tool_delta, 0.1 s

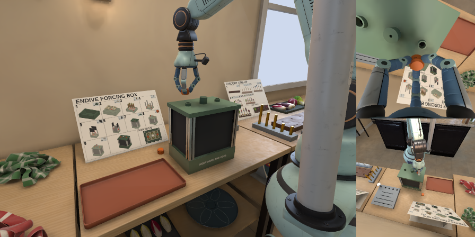R 31 130 711, 0 100 1, -95 1 -31, 24, tips 0 -18 145, 19 11 145, -18 11 145. Base. Camera 449, 0 34 94, 100 0 0

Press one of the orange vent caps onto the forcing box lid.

R527501512500501499485t500527483i462480471m536480469 B500500500
